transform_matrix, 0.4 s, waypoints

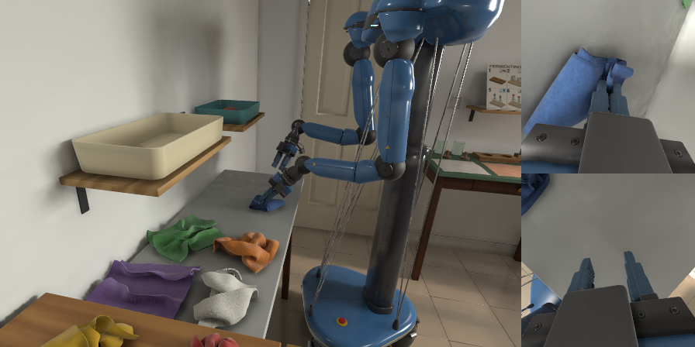R 399 -205 90, 43 36 -83, 64 -77 0, 44. L 459 68 37, 70 -2 -71, 70 -13 70, 7. Base. Camera 433 1207 577, 3 -94 -35, -100 -5 2
right matrix: 0.638 0.639 0.430 0.399 0.531 -0.769 0.356 -0.205 0.558 0.001 -0.830 0.090; gripper: 0.044
left matrix: 0.104 0.704 0.702 0.459 0.992 -0.126 -0.020 0.068 0.074 0.699 -0.712 0.037; gripper: 0.007
base: 0.000 0.000 0.000

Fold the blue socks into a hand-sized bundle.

right matrix: 0.638 0.639 0.430 0.399 0.531 -0.769 0.355 -0.205 0.558 0.001 -0.830 0.090
left matrix: 0.105 0.707 0.699 0.453 0.992 -0.127 -0.020 0.070 0.074 0.695 -0.715 0.037; gripper: 0.018
